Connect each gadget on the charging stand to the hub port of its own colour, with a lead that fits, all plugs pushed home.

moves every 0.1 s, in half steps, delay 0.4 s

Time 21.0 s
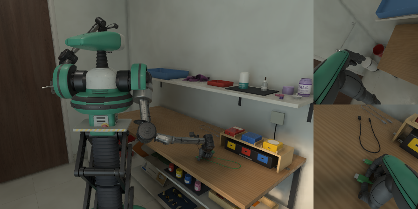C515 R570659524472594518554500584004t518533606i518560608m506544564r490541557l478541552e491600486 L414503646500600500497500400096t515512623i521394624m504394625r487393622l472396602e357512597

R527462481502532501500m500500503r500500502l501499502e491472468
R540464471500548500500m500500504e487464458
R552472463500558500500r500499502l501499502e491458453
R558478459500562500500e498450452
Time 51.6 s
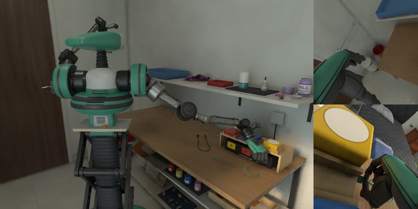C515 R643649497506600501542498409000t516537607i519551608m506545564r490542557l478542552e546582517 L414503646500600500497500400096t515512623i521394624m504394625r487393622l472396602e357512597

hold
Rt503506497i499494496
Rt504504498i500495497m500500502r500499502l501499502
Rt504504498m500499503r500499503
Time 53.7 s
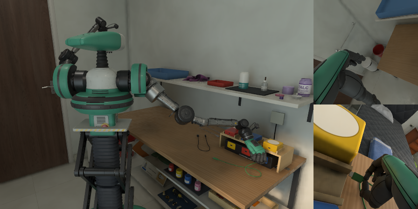C515 R640649494506600501542498409000t517537607i519552608m507544567r490541560l478540554e542586512 L415503646499600500497500400096t515512623i521394624m504394625r487393622l472396602e357512597

R504500506504486491500
R505498504503488493500
R503500503
R503498503503498499500
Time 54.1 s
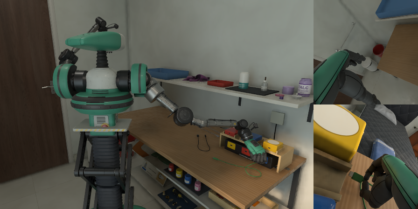C515 R641649495510599504548499413000t517537607i519552608m507544567r490541560l478540554e538589510 L415503646499600500497500400096t515512623i521394624m504394625r487393622l472396602e357512597

hold
R500500500
hold
hold
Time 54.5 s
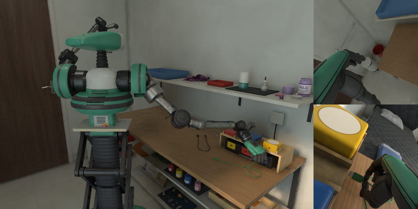C515 R642649496513599506554498416000t517537607i519552608m507544567r490541560l478540554e536590509 L414503646499600500497500400096t515512623i521394624m504394625r487393622l472396602e357512597

hold
R502500501502498501500
R504500502503498503500
R504498502505498504500
R505498504506498502500
R504500502
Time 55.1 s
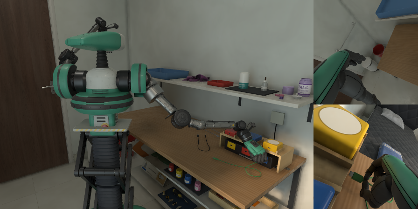C515 R642649496513599507554499416000t517537607i519552608m507544567r490541560l478540554e537590509 L415503646499600500497500400096t515512623i521394624m504394625r487393622l472396602e357512597

R504500502502500501500
R504498502
hold
R504498502
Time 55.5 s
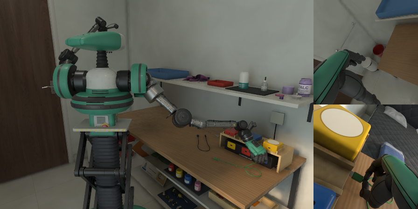C515 R643649497511599510555503417000t517537607i519552608m507544567r490541560l478540554e538589509 L415503646499600500497500400096t515512623i521394624m504394625r487393622l472396602e357512597

hold
R503498503
R503498503
R505498504m500500501l501500501
